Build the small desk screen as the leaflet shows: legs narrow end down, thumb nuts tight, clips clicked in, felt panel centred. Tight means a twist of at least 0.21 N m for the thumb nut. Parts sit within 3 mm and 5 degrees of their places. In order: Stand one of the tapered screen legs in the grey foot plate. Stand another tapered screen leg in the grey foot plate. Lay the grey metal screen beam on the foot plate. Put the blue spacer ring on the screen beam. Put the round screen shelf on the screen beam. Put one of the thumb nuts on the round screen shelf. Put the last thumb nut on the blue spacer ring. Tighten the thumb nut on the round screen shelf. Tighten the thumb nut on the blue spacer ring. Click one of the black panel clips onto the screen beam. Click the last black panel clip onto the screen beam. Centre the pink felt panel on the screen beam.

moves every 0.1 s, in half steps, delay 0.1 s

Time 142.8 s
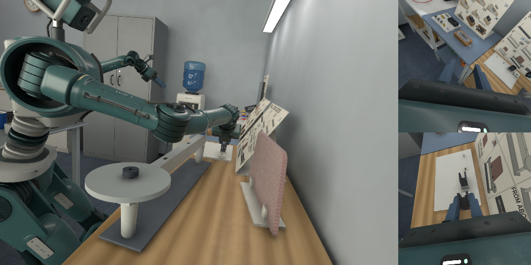C513 R534563489509567574599500487022e484529391 L450516575572558539547500412044e340509567

R459456404499492502500
R452458405499494502500
R449460407
R449462407500500500500
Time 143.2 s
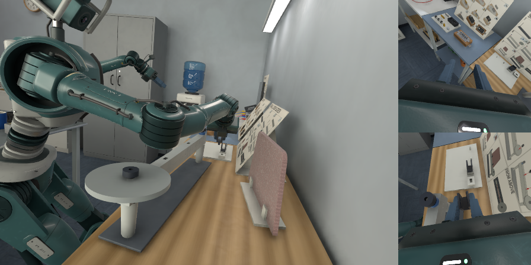C513 R525554468506567574600500493022e482527368 L450516575572558539547500412044e340509567

R447464406499502502500
R446466405499504502500
R445468407499506502500
R446472405499508502500
